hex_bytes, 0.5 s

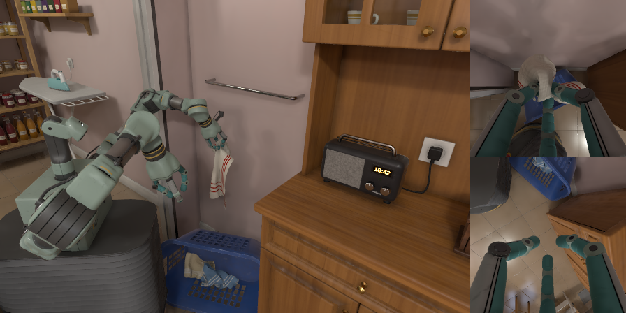R -172 479 757, 26 94 21, 96 -23 -16, 30, tips 0 -22 146, 20 11 146, -20 11 147. L -70 538 1266, 34 85 40, 93 -25 -26, 3, tips 0 11 147, 7 -5 147, -9 -4 147. Camera 1400, 0 43 90, 100 0 0

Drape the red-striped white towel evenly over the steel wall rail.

82C834742800800800CAE80080080080080080080080080085E836750800800800E29800800800800800800800800800
